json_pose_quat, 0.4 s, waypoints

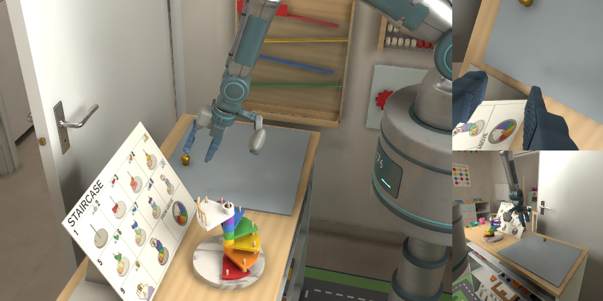R 570 -251 147, 31 -13 -94, -90 27 -33, 46. Base. Camera 711 1055 1044, -12 -82 -56, -99 15 -1
{"arm": {"position": [0.570, -0.251, 0.147], "rotation": [0.085, -0.585, 0.793, -0.148], "gripper": 0.046}, "base": [0.000, 0.000, 0.000]}

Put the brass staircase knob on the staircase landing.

{"arm": {"position": [0.597, -0.402, 0.087], "rotation": [0.000, -0.557, 0.831, -0.001]}}
